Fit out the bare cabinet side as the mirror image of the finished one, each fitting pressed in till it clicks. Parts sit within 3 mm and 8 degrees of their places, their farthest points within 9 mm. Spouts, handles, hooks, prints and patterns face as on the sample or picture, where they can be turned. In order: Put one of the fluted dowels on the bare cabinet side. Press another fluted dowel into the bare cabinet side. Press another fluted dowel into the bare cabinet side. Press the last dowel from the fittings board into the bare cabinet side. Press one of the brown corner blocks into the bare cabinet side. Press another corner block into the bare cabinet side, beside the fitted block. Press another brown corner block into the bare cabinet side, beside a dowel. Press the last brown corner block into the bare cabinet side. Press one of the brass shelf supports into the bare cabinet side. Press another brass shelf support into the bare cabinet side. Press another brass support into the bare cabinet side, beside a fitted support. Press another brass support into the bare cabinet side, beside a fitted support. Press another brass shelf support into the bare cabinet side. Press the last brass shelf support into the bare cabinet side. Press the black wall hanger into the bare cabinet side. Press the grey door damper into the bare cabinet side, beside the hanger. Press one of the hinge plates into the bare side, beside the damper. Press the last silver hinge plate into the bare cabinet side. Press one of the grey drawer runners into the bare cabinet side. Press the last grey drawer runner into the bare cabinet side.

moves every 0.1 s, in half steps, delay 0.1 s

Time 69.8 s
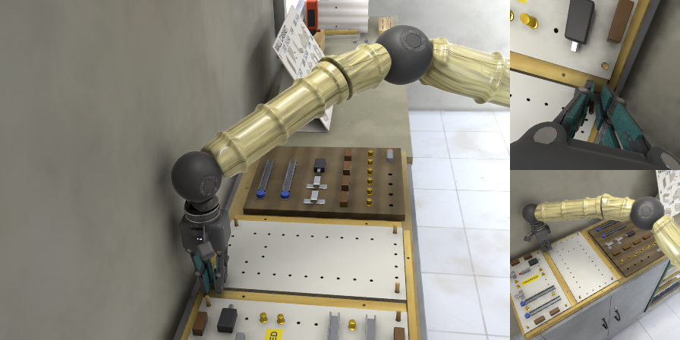C531 R464683450501600500402501519015e563602513

R500468500
R502470499e502494503
R502480499
hold
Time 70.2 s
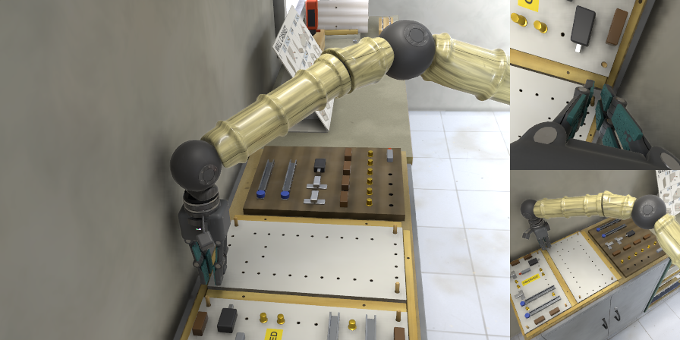C531 R465677449501600500402501518015e564599513

hold
R500500500500500500485
hold
R500500500
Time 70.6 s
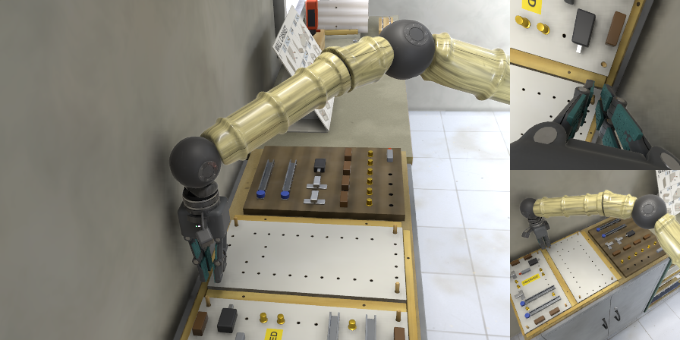C531 R464676450501600500402501518013e564599514

hold
hold
R502508499
R500516500
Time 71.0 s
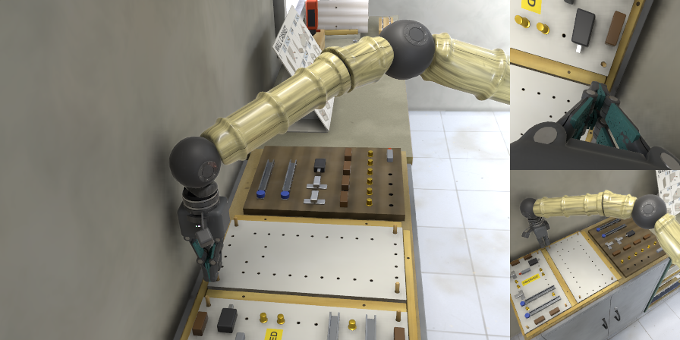C531 R464676450501600500402501518000e564599514

R500522500
R500530500
R499542498
R497550500
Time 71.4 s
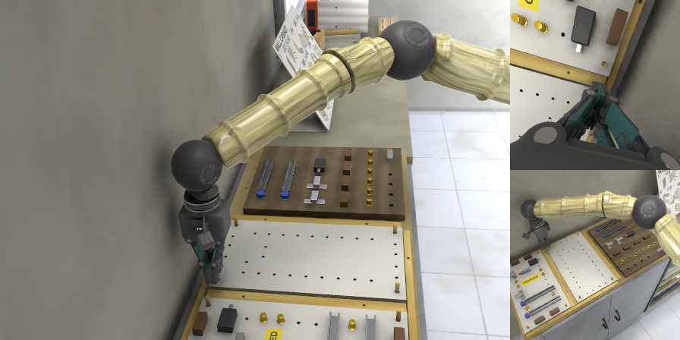C531 R465678450500600500402500519000e564600513

R497548500
hold
R497524500
R497508500
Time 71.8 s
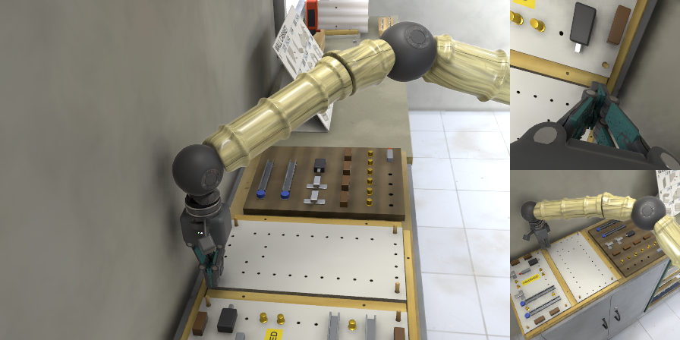C531 R465679449500600501402500519000e564600512

R497504500
R500504500
hold
hold
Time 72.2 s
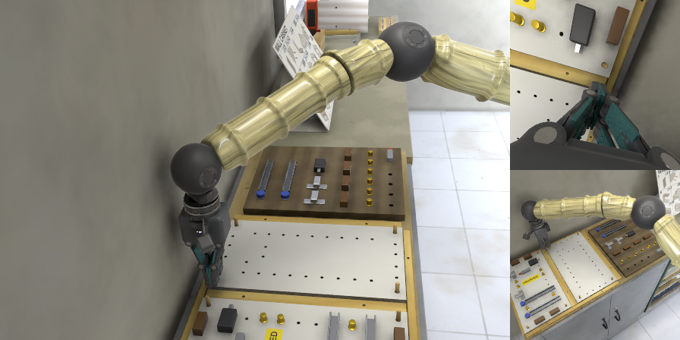C531 R464679449501600500402501519000e564600513

R500494500
R500484500
R504474505
R513470511500500500531e508484521
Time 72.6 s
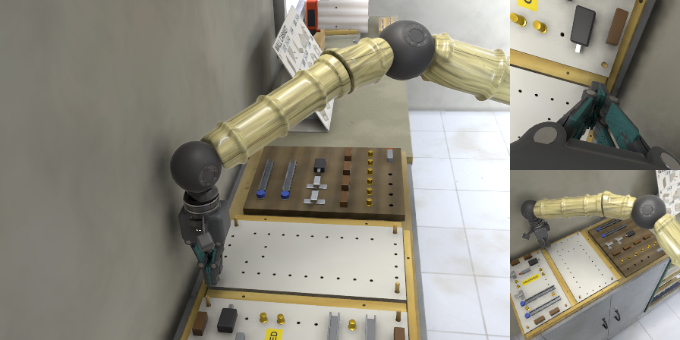C531 R464677450501600500402501518000e564599513

R529476526
R545484541
R563490555
R576494566
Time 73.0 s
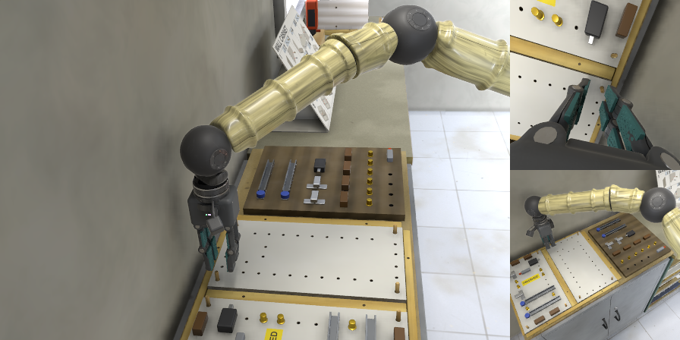C531 R470673455501600500402501519031e568593522

R581498572e546458600
R582500574
R581500572
R582498571
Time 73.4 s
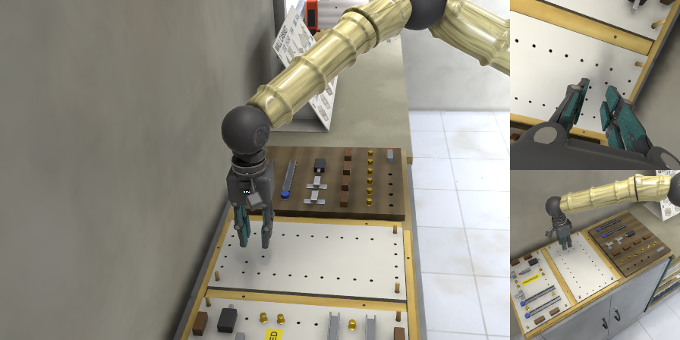C531 R488672470500600500402500518031e578582543

R583498573e557476587
R581500572e557484587
R582502574e561486582
R581500572e564486580
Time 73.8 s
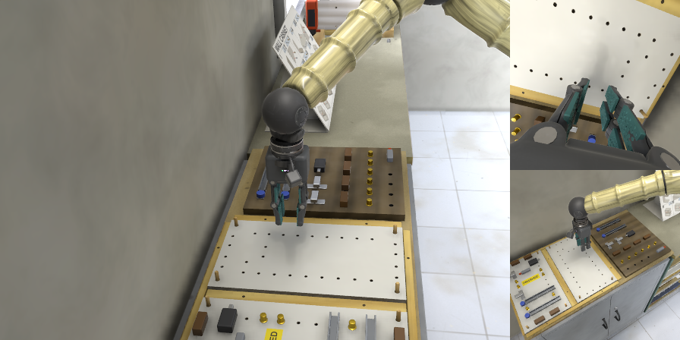C531 R506672486500600499402500519031e591576562

R582500571e565492579
R579502571
R570506565
R559508556
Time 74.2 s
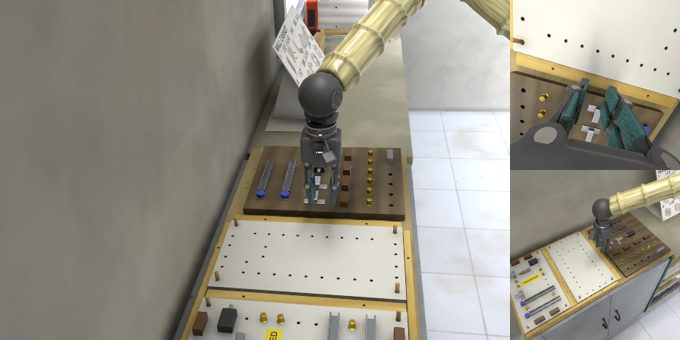C531 R524672501500600499402500519031e606574579

R544512540
R530514527
R516514515e510512517
R508512507
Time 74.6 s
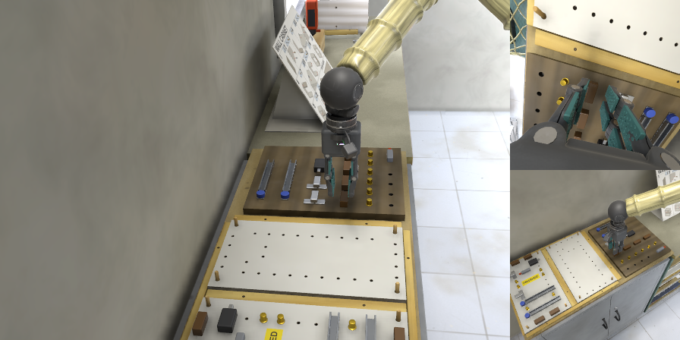C531 R534675511500600499402501518031e615575589

hold
hold
hold
hold
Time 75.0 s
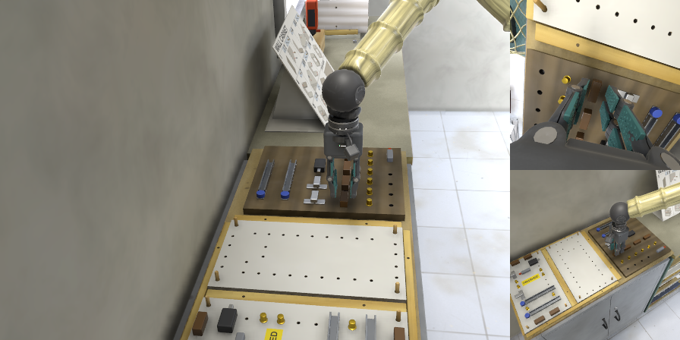C531 R535676512501600500402501518031e616576590

R502510499
R503520498
R502524499
R500522500
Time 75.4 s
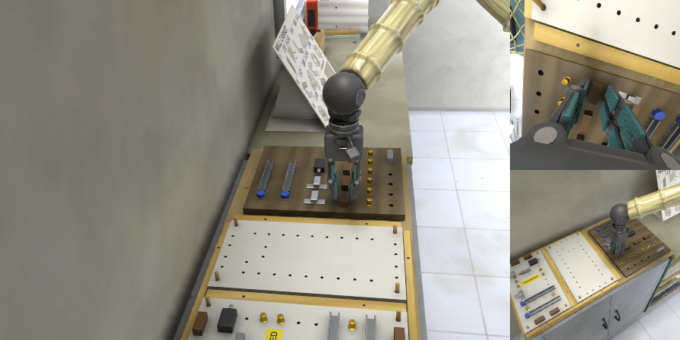C531 R535678511501600500402501518031e615577590

R500516500
R502510499
R500504497
hold
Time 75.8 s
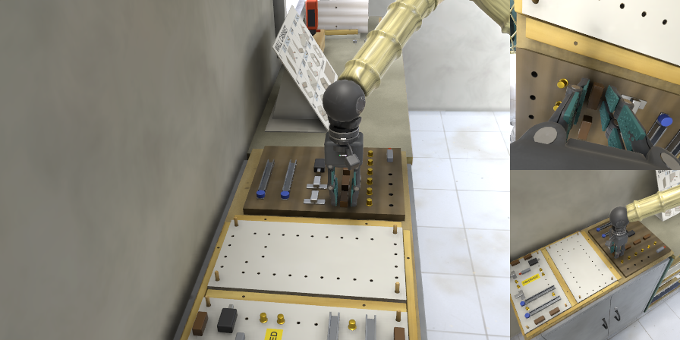C531 R535682512501600500402501519031e614577589

R500500500500500500469
hold
hold
hold
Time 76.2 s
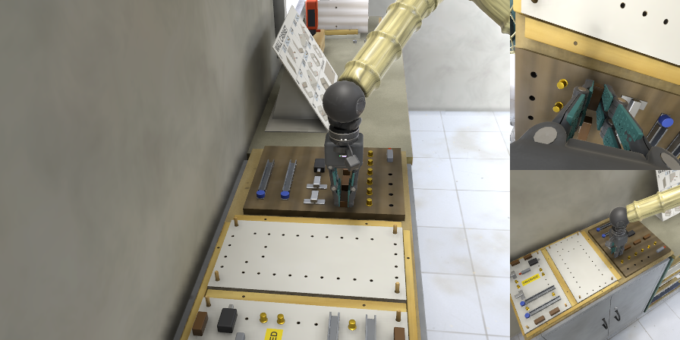C531 R535682512501600500402501519017e614578589

R500496497
R500484497
R499468498
R495458496e508492501
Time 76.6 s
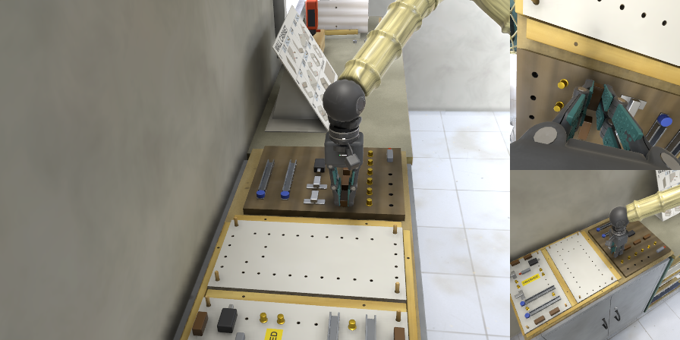C531 R535681511501600500402501519016e614577589

R488458491
R469468478
R451476464
R432486451
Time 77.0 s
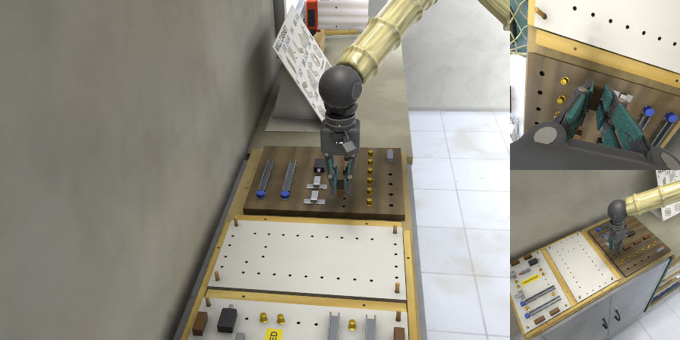C531 R532673509501600499402501519016e614575587

R417494445e434506437
R412498441e429514433
R409502440e432516428
R411500439e435518426
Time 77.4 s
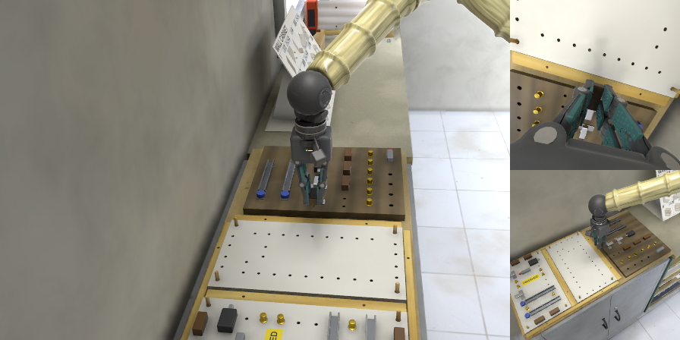C531 R515671498502600500402502518016e600575573

R412500438e437522425
R411500439
R412502441
R411502439
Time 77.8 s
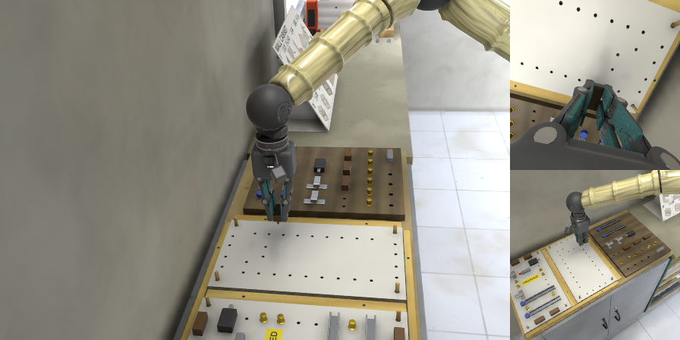C531 R495671485502600500402502519016e585580556

R413504440e445542419
R421510447
R434518457
R452522468
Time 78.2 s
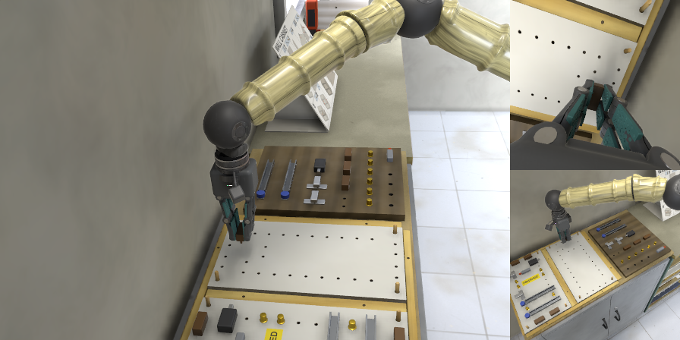C531 R476672472502600500402502518016e573589537

R467524479
R482524489
R492522496
R497512500
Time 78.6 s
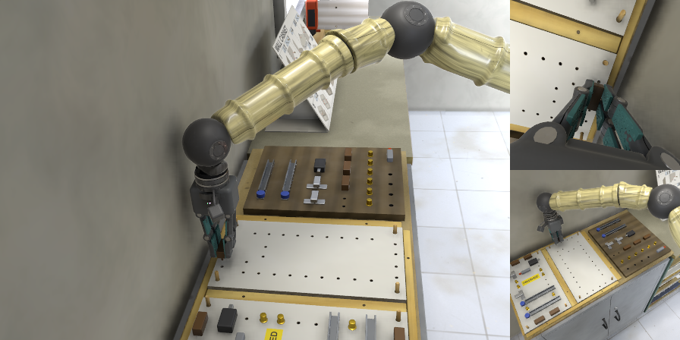C531 R468677467502600500402502519016e568595528

hold
hold
R500502500
R500506500
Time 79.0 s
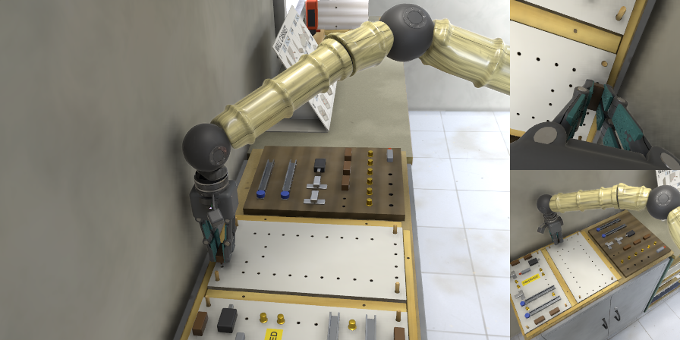C531 R468679467501600500402501519016e568596528

R500510500
R502508499
R502508499
R500510500
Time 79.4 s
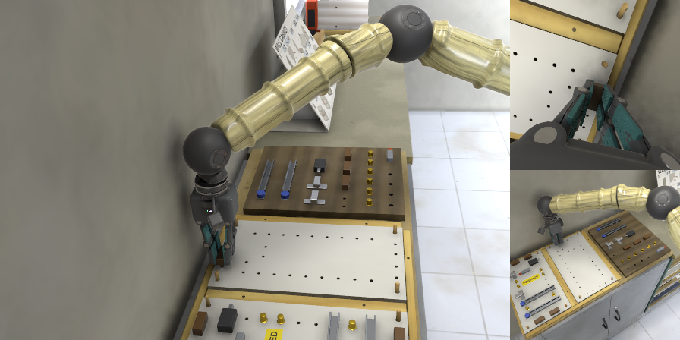C531 R468681467501600500402501519016e567596528

R500518500
R500526500
R500534500e493522508
R500544500e493524508
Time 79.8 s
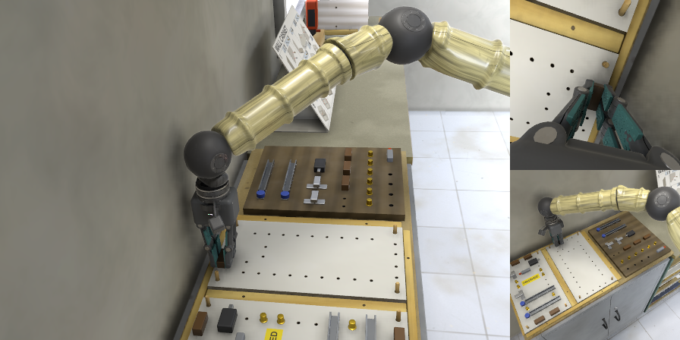C531 R468683467501600500402501519016e567597528

R500550500
hold
R500534500
R500516500
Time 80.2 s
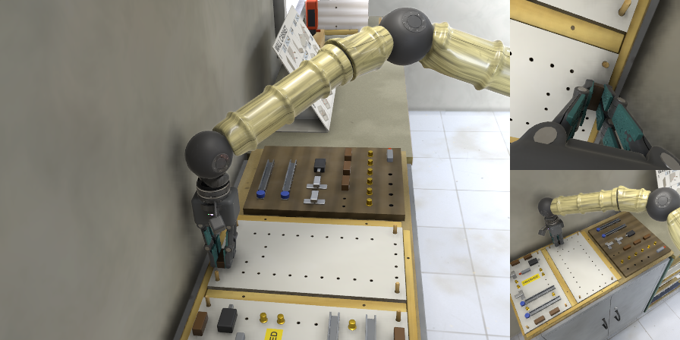C531 R468683467500600500402500519016e566598529

R500504500
R500494500
hold
R500492500
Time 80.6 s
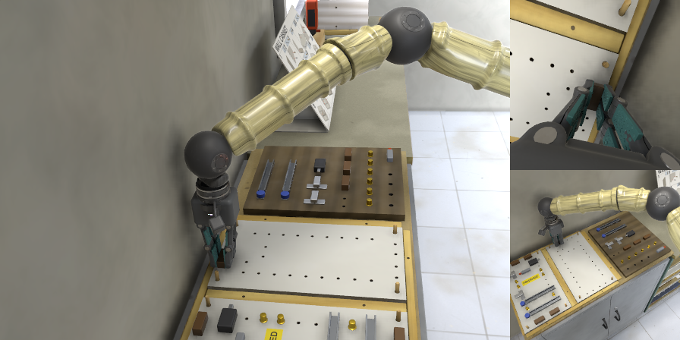C531 R468683467501600500402501519016e567597529

hold
hold
hold
R500496500499498498510
R500496500499498498509
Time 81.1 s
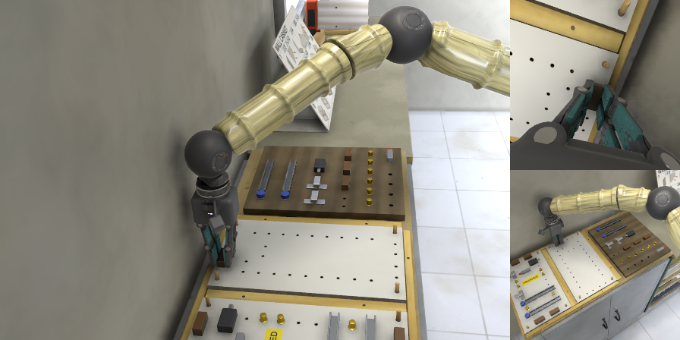C531 R468682467500600500402500519016e567597529

hold
R502500499
R502500499
R502488499
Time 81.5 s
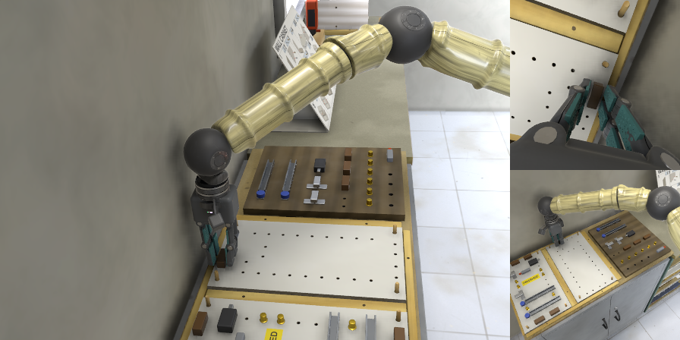C531 R467682467501600499402501518025e567597529

R503472500
R505464504
R513464511500500500505
R528472524e520474537
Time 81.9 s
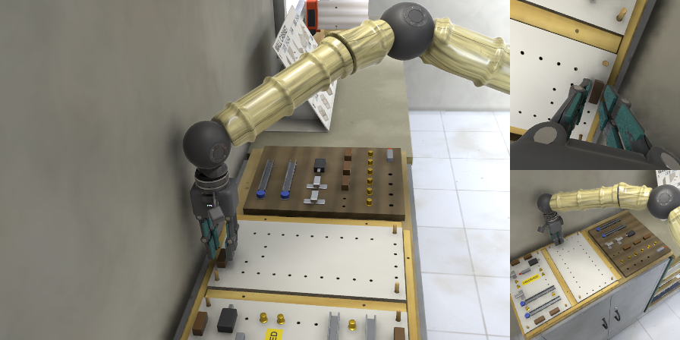C531 R468677467501600499402501518025e568595529

R546480538e528470559
R563488555e540464578
R574494567e550462588
R581498572e555464591
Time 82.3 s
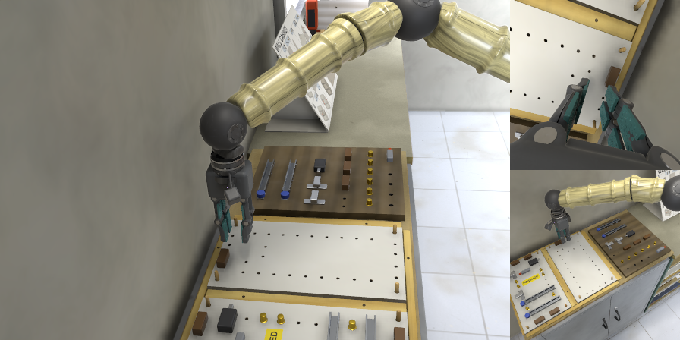C531 R477672476501600499402501518031e575587541

R582500571e557470587
R582500571e558474586
R582500571e561480582
R581498572e564482580
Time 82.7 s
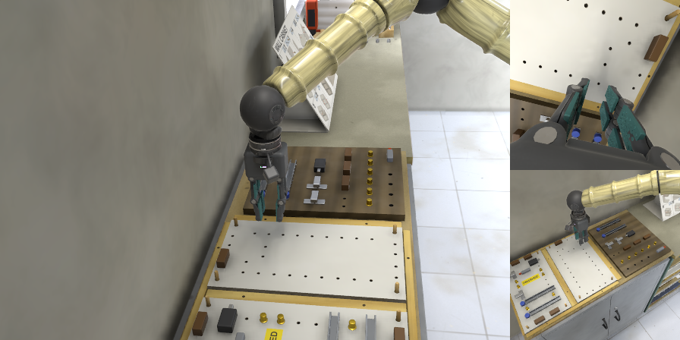C531 R495672491500600499402500518030e588580561

R581500572e565488579
R581500572e568492579
R582500571e571496577
R582502571e573500575
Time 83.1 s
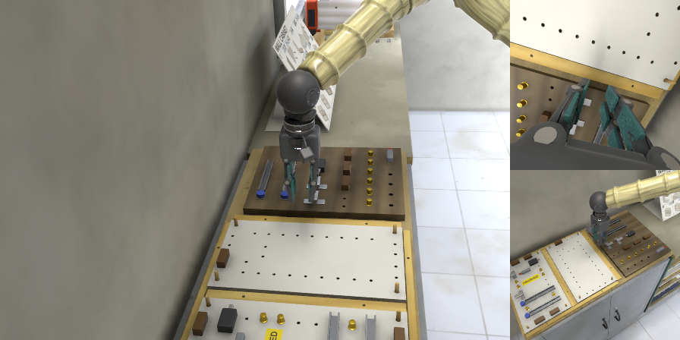C531 R513672507500600499402500518030e603577579

R579504571e573506573
R572506564e566510563
R562508554e558514552
R544512540e540514538
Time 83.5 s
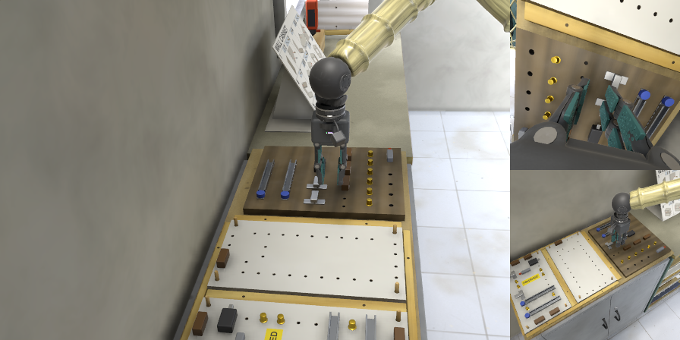C531 R531673521500600499402500518030e619578594

R529514526e525512524
R516512515e511506512
R508510507502502499500e502506506
R503506500e498502501
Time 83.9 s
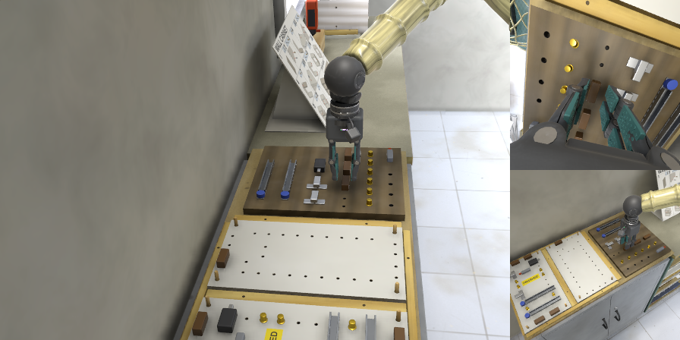C531 R538675528501600499402501518030e626581601

hold
hold
hold
R502510499
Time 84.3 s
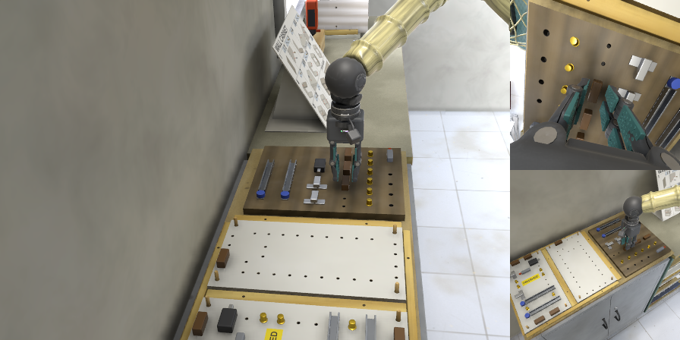C531 R538676528501600499402501518030e626581601

R502520499
R502522499
R500520500
R500516500
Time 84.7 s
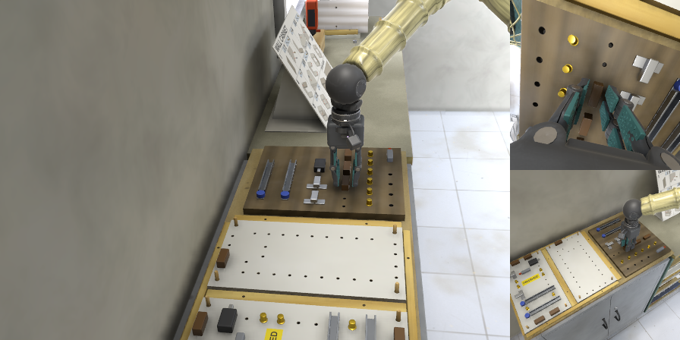C531 R538680528501600500402501518030e625582601

R499510498
R500504497
hold
hold
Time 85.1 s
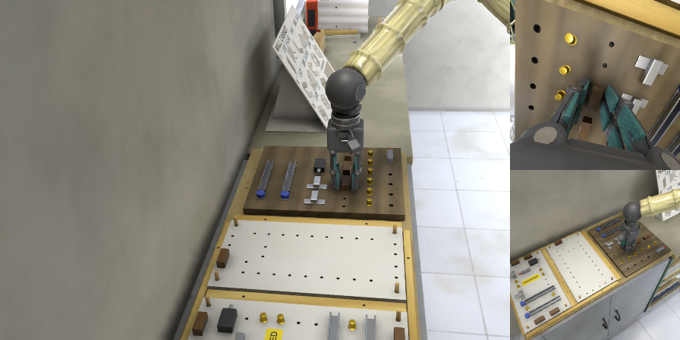C531 R538682528501600500402501518030e624582601

R500500500500500500469
hold
hold
hold
hold
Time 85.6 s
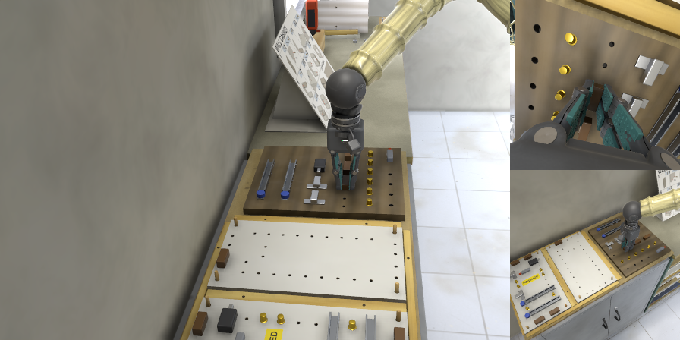C531 R538682528501600499402501518017e624582601

hold
R500496500
R500482500
R500468497
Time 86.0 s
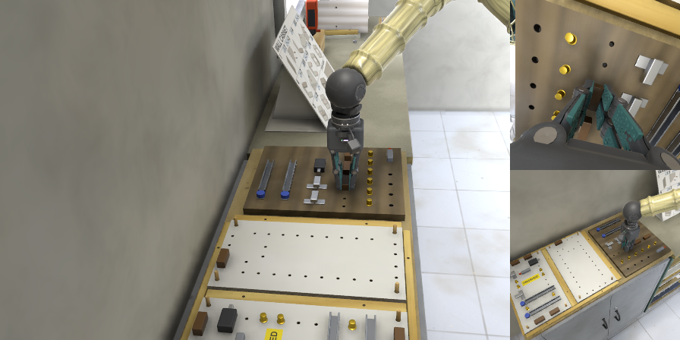C531 R538682528501600499402501518016e624582601

R495460494e506490498
R487458489e498490491
R470466480e479486475
R449476465e459484461
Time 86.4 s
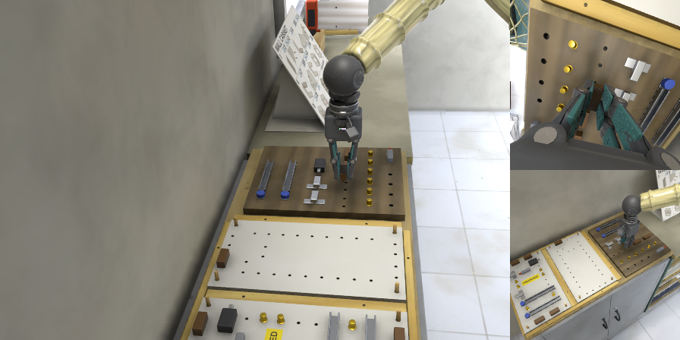C531 R536673527501600499402501518016e625580600

R432488451e438486443
R417494442e426492433
R412498441e423498430
R411498439e425502429
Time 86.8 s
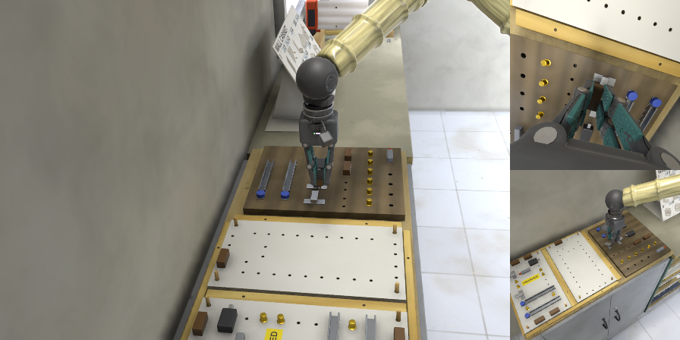C531 R520671516502600500402502518016e612577588

R411500439e429508428
R412500438e431512427
R412500441e433518425
R411500439e436520423
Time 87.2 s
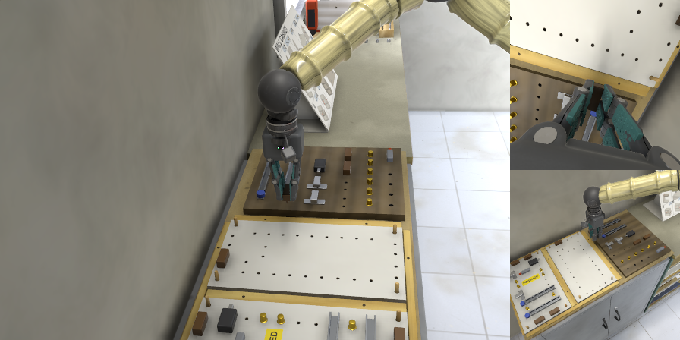C531 R501671503502600500402502518016e596579572

R411502439e436526420
R412504441e441530420
R422510448e447534428
R435516456
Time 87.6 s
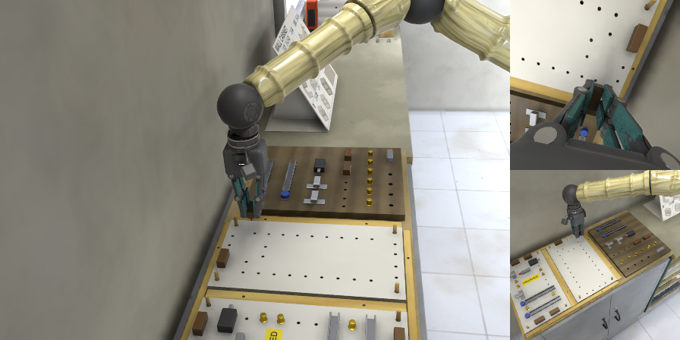C531 R481672490502600500402502518016e581585554

R452522468
R466526478
R480524490
R492520496
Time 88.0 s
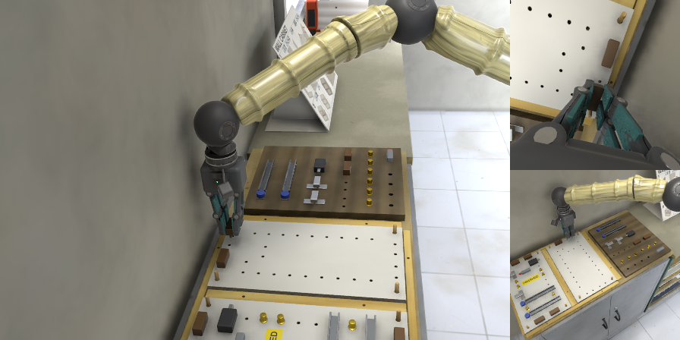C531 R471677484502600500402502518016e573592542

R497510500
hold
hold
R500502500
R500506500
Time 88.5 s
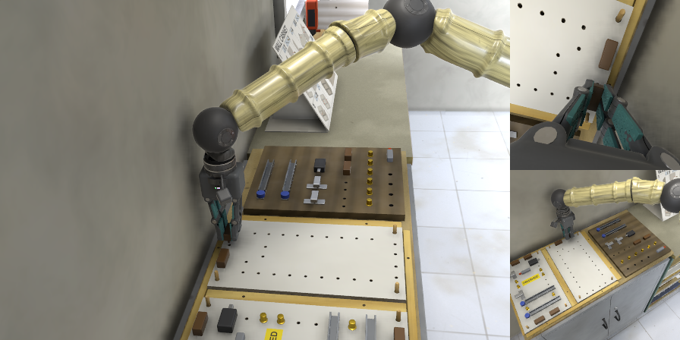C531 R471679483501600500402501518016e572593541

R500508500
R500508500
R500508500
R502510499
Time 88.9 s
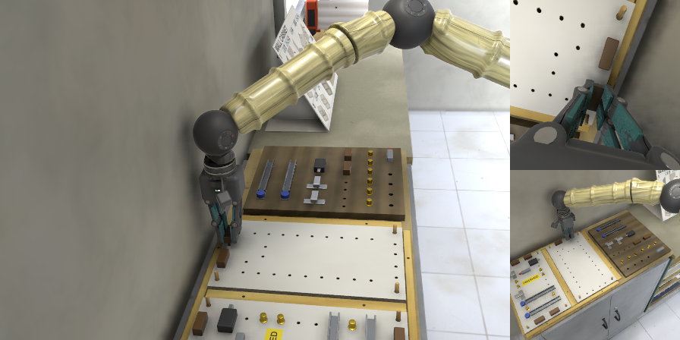C531 R470681484501600500402501518016e572594541

R502518499
R500526500
R500532500
R500544500e492524506
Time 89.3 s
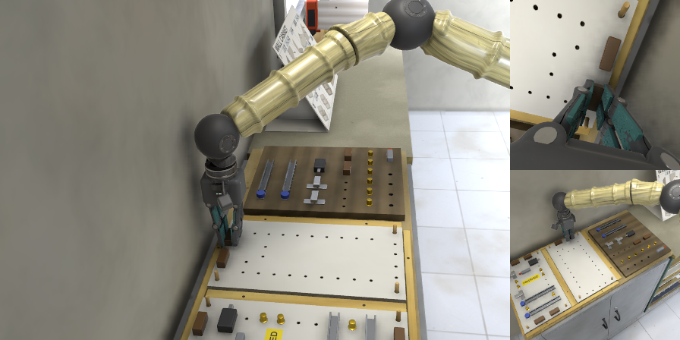C531 R471682484500600499402501518016e571595541

R500550500e492526506
R500546500
R500532500
R500514500
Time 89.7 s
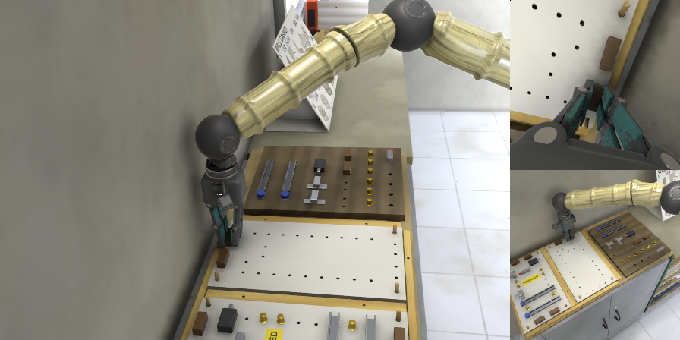C531 R471683484500600500402500519016e571596542

R500502500
R500494500
R500492500
hold
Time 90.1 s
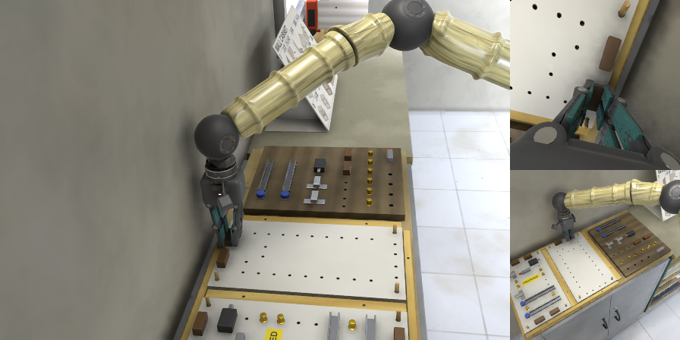C531 R471683483501600500402501518016e571595542

hold
hold
hold
R500494500499500498510
R500494500499500498509
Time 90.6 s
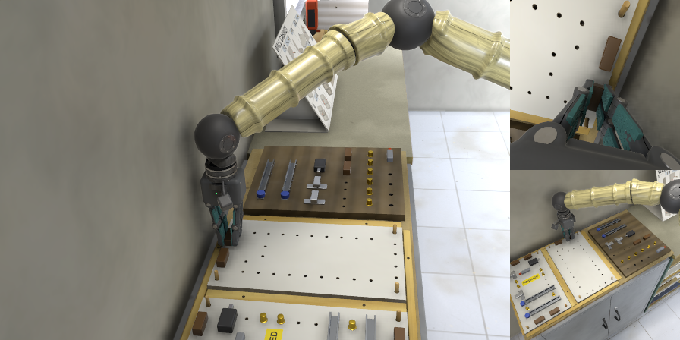C531 R471682484500600500402500518016e572594542

hold
hold
R502498499
R502484499
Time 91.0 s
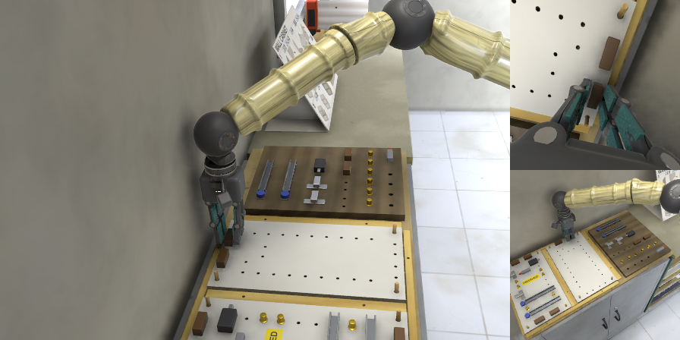C531 R470681484501600499402501518025e572595542

R503470500
R506464505
R516466515500498500505
R534472529e525476541
